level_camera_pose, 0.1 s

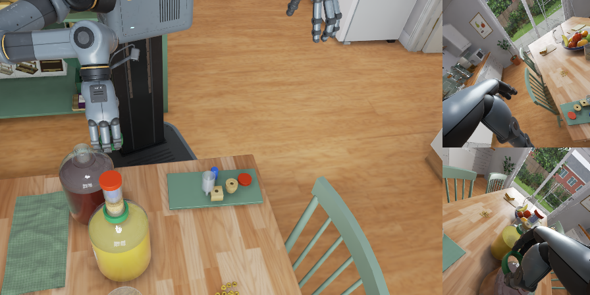R -190 675 636, 0 100 0, 23 0 -97, 44, tips 17 14 123, 26 74 125, 6 76 125, -15 69 121. L 243 466 846, 0 100 0, -49 0 87, 96, tips 17 13 122, 29 -106 123, 6 -107 125, -18 -107 121. Camera 939, 7 73 68, 100 -9 0
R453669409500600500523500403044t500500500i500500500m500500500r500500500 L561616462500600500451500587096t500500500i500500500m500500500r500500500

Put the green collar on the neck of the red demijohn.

R441666406500600500522500402029t501513498i499493499m500494499
